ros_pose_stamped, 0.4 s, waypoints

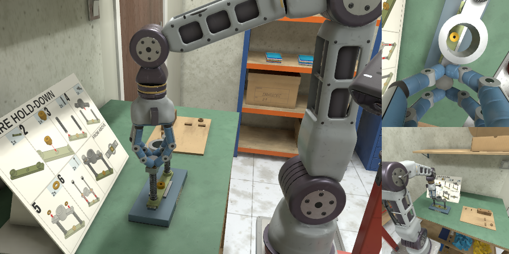R 681 59 152, 0 0 -100, -93 -37 0, 0, tips 19 -7 145, 18 7 145, -18 7 145, -18 -7 145. Base. Camera 491 690 533, 15 -90 -42, -98 -18 3
pose: {position: {x: 0.6811, y: 0.0589, z: 0.1522}, orientation: {x: 0.828, y: -0.561, z: -0.001, w: 0.002}}
gripper: {position: 0.0000}
thumb: {thumb_x: 0.0188, thumb_y: -0.0073, thumb_z: 0.1447}
index: {index_x: 0.0184, index_y: 0.0065, index_z: 0.1446}
middle: {middle_x: -0.0184, middle_y: 0.0065, middle_z: 0.1448}
ring: {ring_x: -0.0184, ring_y: -0.0070, ring_z: 0.1452}
base: {forward: 0.0000, left: 0.0000, turn_left: 0.000}

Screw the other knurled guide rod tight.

pose: {position: {x: 0.6813, y: 0.0592, z: 0.1537}, orientation: {x: 0.828, y: -0.561, z: -0.001, w: 0.001}}
gripper: {position: 0.0161}
thumb: {thumb_x: 0.0189, thumb_y: -0.0159, thumb_z: 0.1469}
index: {index_x: 0.0184, index_y: 0.0159, index_z: 0.1468}
middle: {middle_x: -0.0184, middle_y: 0.0163, middle_z: 0.1463}
ring: {ring_x: -0.0184, ring_y: -0.0164, ring_z: 0.1465}
